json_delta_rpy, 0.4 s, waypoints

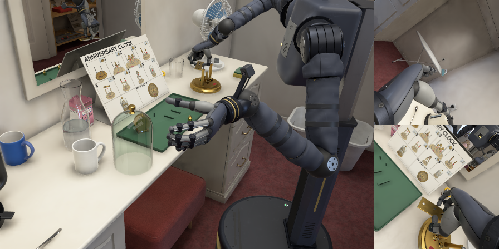R 431 -362 154, 2 1 -100, 100 -10 1, 16, tips 17 25 107, 18 67 109, 6 45 63, -10 43 56, -22 42 51. L 448 562 390, 97 20 12, 19 -98 10, 96, tips 15 12 123, 21 -106 124, 4 -106 125, -13 -107 122, -28 -104 102. Camera 373 1229 762, 5 -86 -51, -99 -9 5

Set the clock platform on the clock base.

{"right": {"position": {"x": -23.5, "y": -73.8, "z": -5.0}, "rotation": {"roll": 0.1, "pitch": 0.0, "yaw": -16.0}, "grip": 0.01, "thumb": {"thumb_x": 0.0, "thumb_y": 11.0, "thumb_z": -5.0}, "index": {"index_x": 1.9, "index_y": -13.0, "index_z": -6.0}, "middle": {"middle_x": 0.0, "middle_y": 0.0, "middle_z": -0.1}, "ring": {"ring_x": -0.2, "ring_y": 0.2, "ring_z": -0.3}, "little": {"little_x": 0.5, "little_y": -0.1, "little_z": 0.5}}, "left": {"position": {"x": -0.2, "y": 0.1, "z": 0.1}}}
